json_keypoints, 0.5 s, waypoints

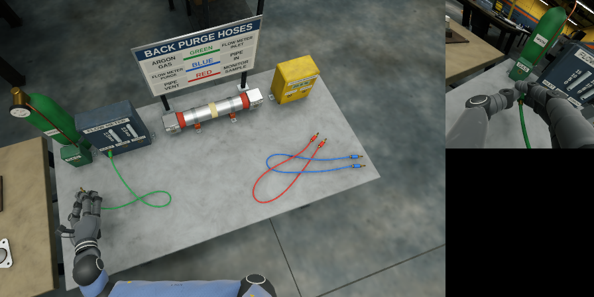R 711 -72 116, 94 -1 -34, 15 -89 43, 0, tips 0 -9 174, 15 0 174, -15 17 178. Base. Camera 326 -429 992, 35 -17 -92, -45 -89 -1
{"arm": {"points": [598.1, -71.2, 157.4, 709.3, -63.2, 111.8, 712.2, -81.1, 120.4], "thumb": [0.0, -8.6, 173.9], "index": [15.2, -0.3, 174.0], "middle": [-15.2, 17.1, 178.0]}, "base": [0.0, 0.0, 0.000]}

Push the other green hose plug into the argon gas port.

{"arm": {"points": [680.8, -21.1, 122.5, 790.2, -41.8, 76.5, 788.6, -59.8, 85.1], "thumb": [0.0, 15.0, 160.9], "index": [15.2, -13.3, 166.9], "middle": [-15.2, -10.0, 165.0]}}
